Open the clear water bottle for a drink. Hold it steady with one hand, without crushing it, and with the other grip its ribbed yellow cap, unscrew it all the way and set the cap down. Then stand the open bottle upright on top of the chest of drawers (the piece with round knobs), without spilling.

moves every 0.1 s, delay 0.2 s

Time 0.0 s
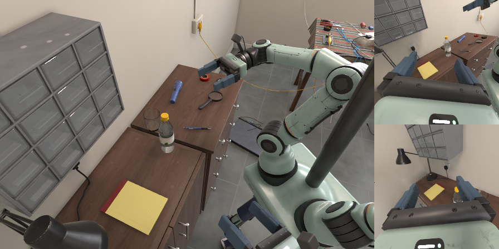C547 R516619411414520454455509589094e610595378 L529631304444516581579539547094e624594285

hold
R499503501 L500500500496501506500
R497508501501499500500 L500500500490503515493
R493519503501498499500 L500500500480506529500
R489530505502497499500 L500500500471508542495
R484542508503495499500 L500500500464510552500
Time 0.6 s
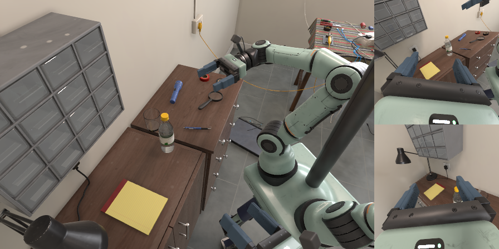C547 R515621411414520453454508588094e609594379 L529631303444516581574553541087e624594285

R480551510503494499500 L500500500460511557495
R478557510504493498500 L500500500459512559500
R477561511504494498500 L499500500459512559496
R477561511504494498500 L499500500459511559500
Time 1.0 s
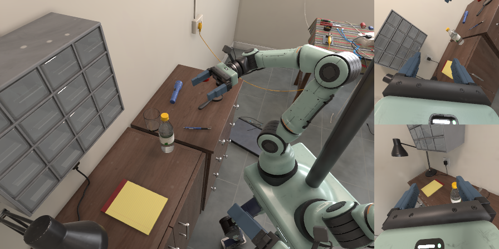C547 R510633414417523450450507586094e604592387 L529631304444516581538592508077e625594285

R478561511504494498500 L500500500459511559495
R478561511504493498500 L500500500459511559500
R478561511504493498496 L501500500459512559495
R477561511504493498500 L500500500459512559500
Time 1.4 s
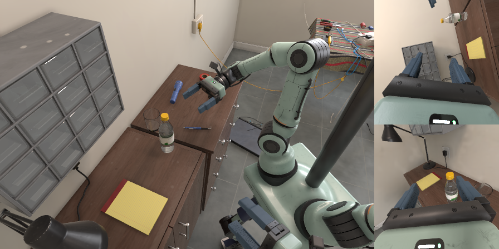C547 R502656418422527444443504582094e584591406 L529631303444516581464584459068e625595284

R477561511504494498500 L500500500459512559495
R479558510504494498500 L500500500459511559500
R481553509504495498500 L500500500459511559500
R485542508503496499500 L500500500463510554500
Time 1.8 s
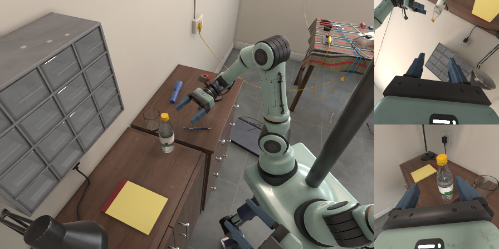C547 R495676421427531439436502577090e560598418 L529631304444516581421519442058e626595283

R489530506502497499500 L500500500469509545500
R493518504502498500500 L500500500479506531500
L500500500488503517497
R499503500 L500500500495501507497
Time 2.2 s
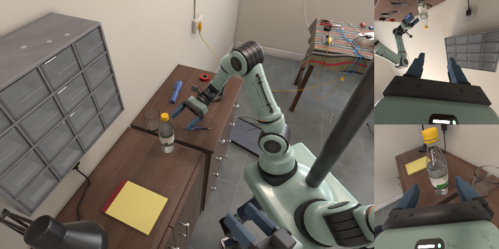C547 R490687424430534437433500574090e548605422 L528631303444516581423455455058e626595282

hold
hold
R500500500
hold
hold
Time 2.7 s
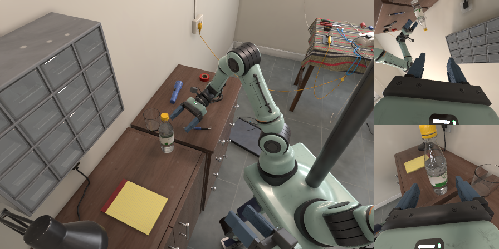C547 R490688424430534437433499574090e547606423 L528631303444516581425449458055e626595282

R497501498500500500497 L499501502498500500500
R494503495500500500496 L498501504496501501500
R487506489500500500496 L497503507491501503500
R481509485 L495504510486502505500
R476510480500500499496 L494506513482502507500
R473510478 L492506516479503508500
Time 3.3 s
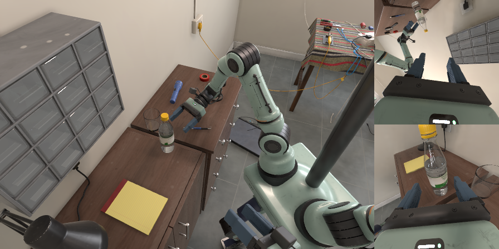C547 R488689422430534437433499574083e546606422 L528632305444519581426445462055e627595282

R473509477500500500495 L492507517477504508500
R475507478 L491507517476505508500
R479505481 L491507517476506507500
R482503484 L491507517477507507500
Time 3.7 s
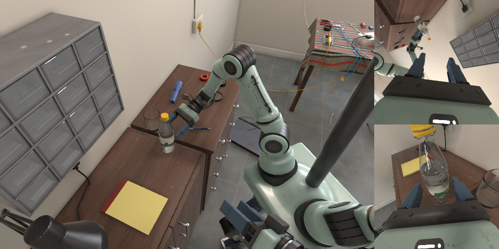C547 R479692415430534437433500574074e542608421 L525634310445533577430432479055e628595283

R487502488 L492507518477508507500
R491501492500500500496 L492507517477509507500
L492506517477509506500
R498500499500500500496 L492506517477510506500
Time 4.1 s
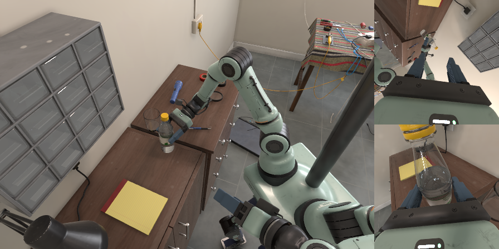C547 R474694410430534437433500574070e540608420 L523636316448548570435424504055e626595284

L492506517478510505500
R500500500500500500496 L492507517478511505500
L492506516478512504500
R500501500500500500496 L492506516479513504500
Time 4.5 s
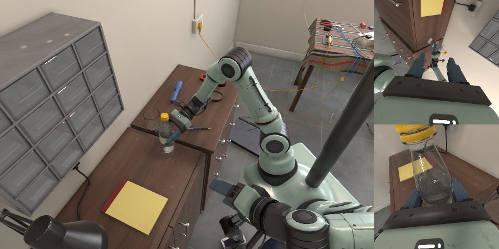C547 R473694409430534437433500574065e540609420 L520638321451562561442424531055e623594284

L493505515480512503500
R500501500500500500496 L494505513483511503500
L496504510487508502500
R500501500500500500496 L497503507491506501500
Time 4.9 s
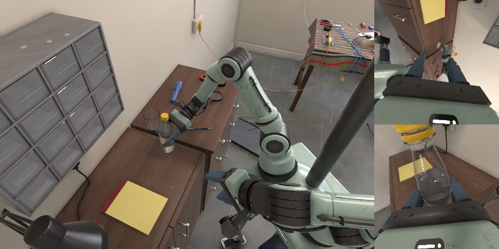C547 R473693409430534437433500574062e540609420 L518640326456574552451432555055e616594283

hold
R500501500500500499506
hold
hold
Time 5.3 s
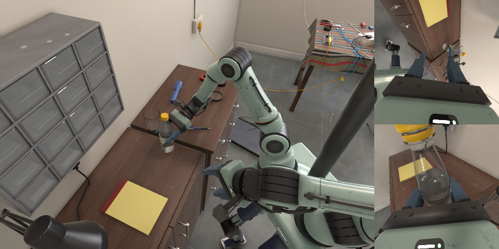C547 R473693409430534437433500574060e540609420 L517641329459578547456438565055e614594283

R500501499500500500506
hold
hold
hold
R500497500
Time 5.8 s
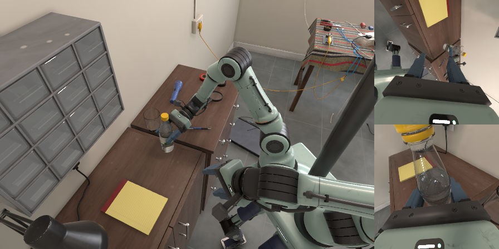C547 R473694409430534437433500574060e540608420 L517641329459578547456438565055e614594283

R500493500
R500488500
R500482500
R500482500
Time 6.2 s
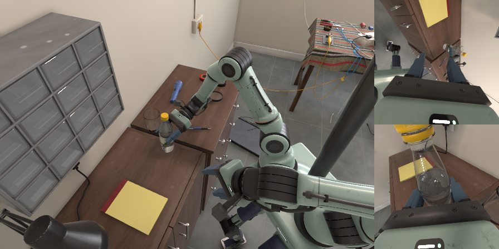C547 R473692409430534437433500574060e541608420 L516641329459578547456438565055e614594283

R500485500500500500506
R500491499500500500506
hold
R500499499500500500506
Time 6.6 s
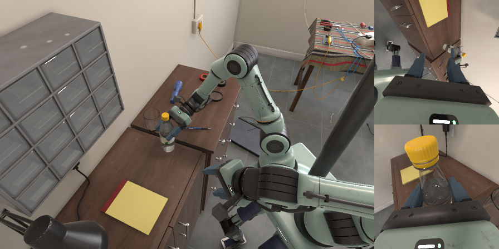C547 R473688409430534437433500574064e545605419 L517641329459578547456438565055e614594283

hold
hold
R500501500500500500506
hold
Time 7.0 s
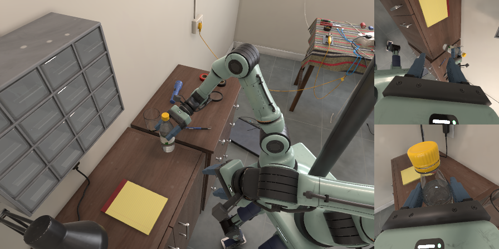C547 R473687409430534437433500574066e546605419 L517641329459578547456438565055e614594283

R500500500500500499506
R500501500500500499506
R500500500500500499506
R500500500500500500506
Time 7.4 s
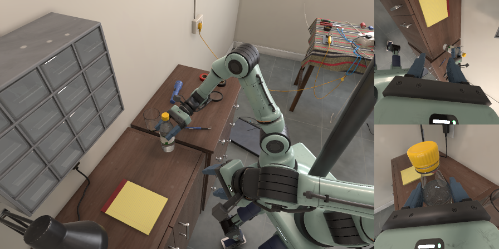C547 R473687409430534437433500574062e545605419 L517641329459578547456438565055e614594283

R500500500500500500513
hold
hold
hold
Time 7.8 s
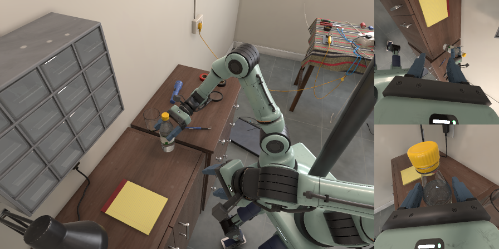C547 R473687409430534437433500574074e546605419 L517641329459578547456438565055e614594283

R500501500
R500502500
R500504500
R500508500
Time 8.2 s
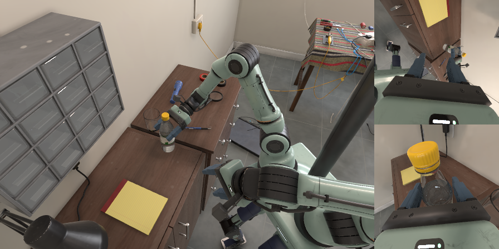C547 R473687409430534437433500574074e545605419 L517641329459578547456438565055e614594283

R500511500
R500514500
R500514500
R500512500
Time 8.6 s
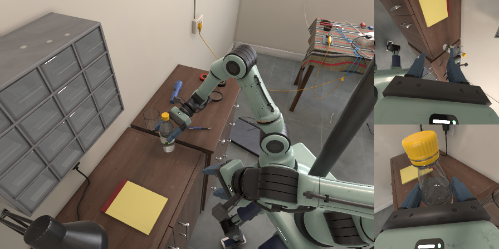C547 R473690409430534437433500574074e544606419 L517641329459578547456438565055e614594283

R500509500
hold
hold
hold
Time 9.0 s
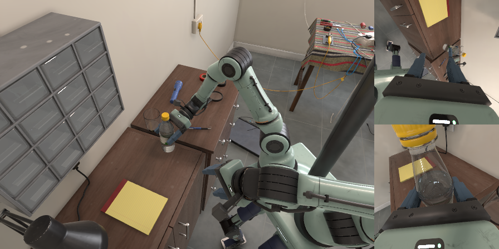C547 R473694409430534437433500574074e540608420 L517641329459578547456438565055e614594283

R500500500500500500496
hold
R500500500500500500496
hold
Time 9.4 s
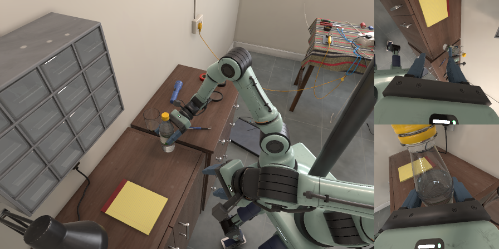C547 R473694409430534437433500574070e540608420 L517641329459578547456438565055e614594283

R500500500500500500496
hold
R500500500500500500496
hold
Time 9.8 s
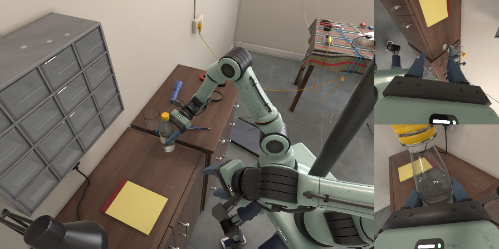C547 R473694409430534437433500574064e540608420 L517641329459578547456438565055e614594283

R501501500500500500496
hold
R500501500500500500496
hold
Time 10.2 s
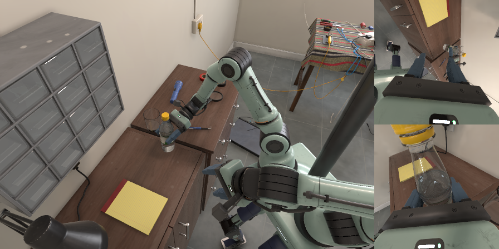C547 R473694409430534437433500574061e540609420 L517641329459578547456438565055e614594283

R500501500500500500506
hold
hold
R500501500500500500506
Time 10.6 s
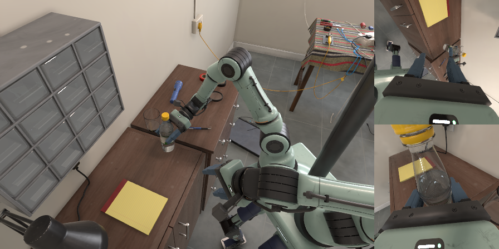C547 R473694409430534437433500574060e540609420 L517641329459578547456438565055e614594283

hold
hold
R500497500
R501493500
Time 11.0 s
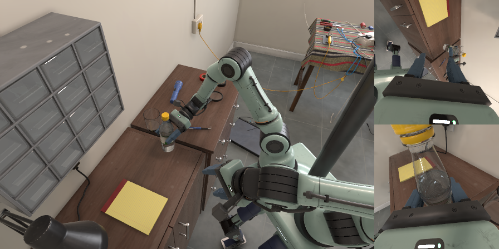C547 R473694409430534437433500574060e540609420 L517641329459578547456438565055e614594283

R500488500
R500483500
R500482500
R500484500
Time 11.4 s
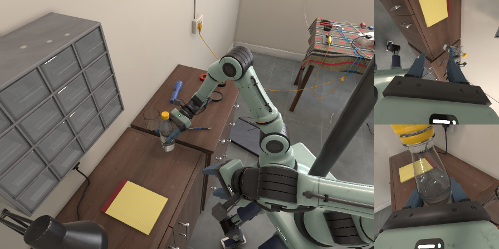C547 R473692409430534437433500574060e541608420 L516641329459578547456438565055e614594283

R500489500
hold
hold
hold
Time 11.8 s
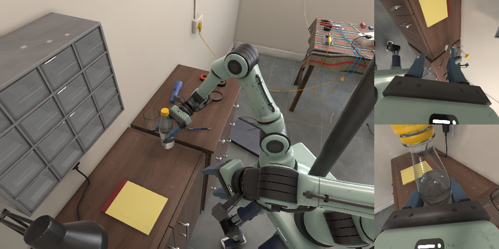C547 R473687409430534437433500574060e545605419 L517641329459578547456438565055e614594283

R503499495500498500500 L498501503498501500500
R506499488500496500500 L496502508496503500500
R512499476500492500500 L493504516492506501500
R517499465500488500500 L490506523489509501500
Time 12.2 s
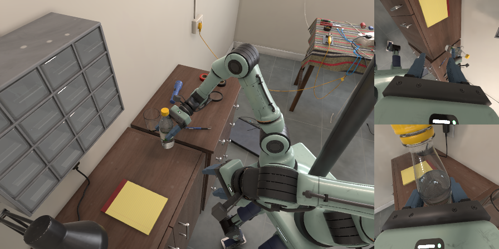C547 R473687408431534436432500573060e546605419 L516641329459579546457439567055e612594283

R523500454500484500500 L486508530485512501500
R527499446500480500500 L484509535483514500500
R529499442500479500500 L482509538482515500500
R529499441500478500500 L481509539482516499500
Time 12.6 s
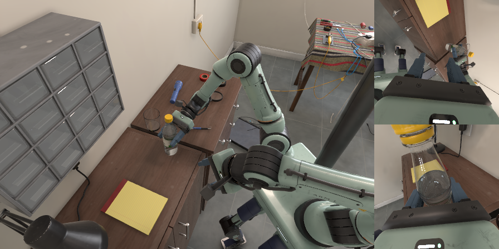C547 R478687397440534428423500564060e547604418 L513643336463584540464448577055e605595283

R530500441500478500500 L481510540482516499500
R530499442500478500500 L482510540482517498500
R528499446500480500500 L482510540482517498500
R525499453500483500500 L482509539483517497500
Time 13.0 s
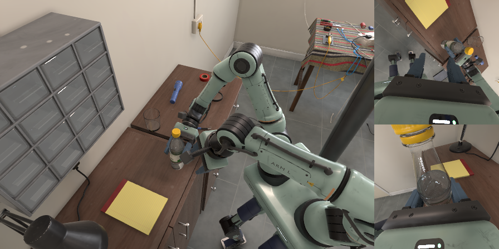C547 R489687375462534414409500540060e548602415 L506647351471592526481468593055e582600290

R520499464500487500500 L483508536485516497500
R514499475500491500500 L485508531487515496500
R508499487500495500500 L489506524490511497500
L493505517493508498500
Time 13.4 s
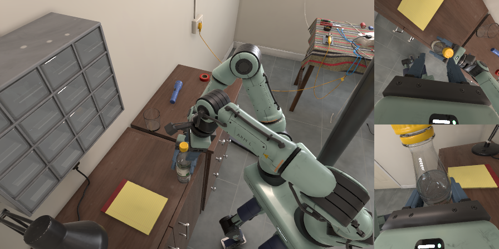C547 R496687362477534409403500525060e547602414 L500650363479597514499486599055e567606304

hold
hold
L500500501
hold
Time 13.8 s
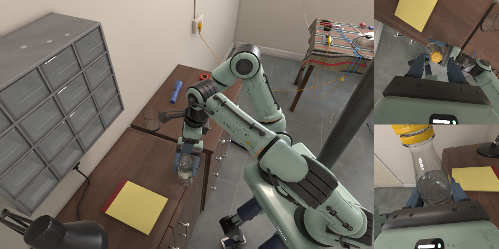C547 R497687360479534408403500522060e547602413 L499651367481598509505492600055e563610311

hold
L500501500499500498497
L500503500498500496494
L500507500497500493500
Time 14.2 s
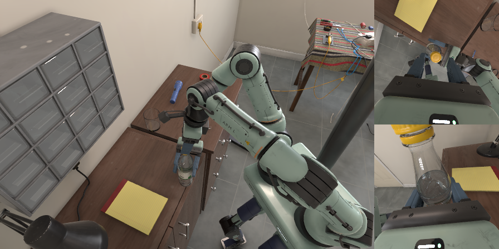C547 R497687360479534408403500523060e547602413 L499651367481598509505492600055e563610311

L499511500496500490493
L499514500495500489500
L499515500494500488500
L500515500495500491500
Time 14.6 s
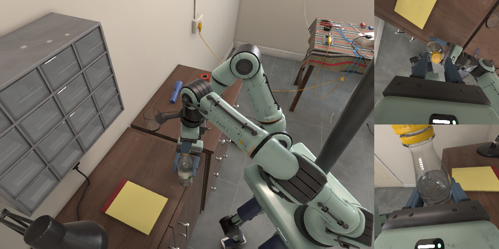C547 R497687360479534408403500523060e547602413 L498653367489599506505495600042e560612315

L500514500496500493500
L500510500
L500507500
hold
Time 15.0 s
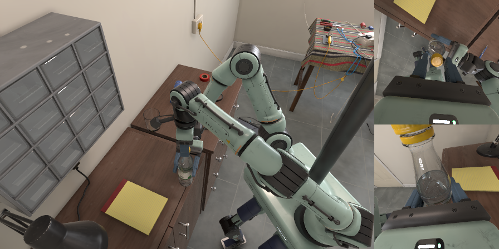C547 R497687360479534408403500523060e547602413 L498658367499600500505500600042e555618321

hold
hold
L501500500500500500493
hold
